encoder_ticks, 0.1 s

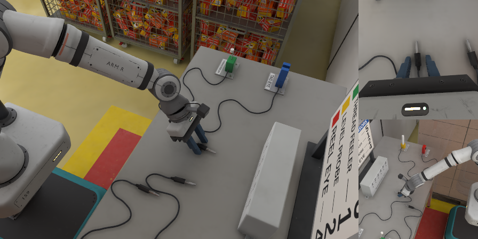R joints -29 27 99 -32 32 58, 639 253 16, 51 -4 -86, -8 -100 -1, 34. Torso joints 343. Base. Camera 755 -172 709, -24 56 -80, 92 40 0
1715,2350,3179,1684,2412,2712,34,343,0,0,2048

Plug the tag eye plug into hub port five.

1715,2351,3179,1684,2411,2713,0,343,0,0,2048
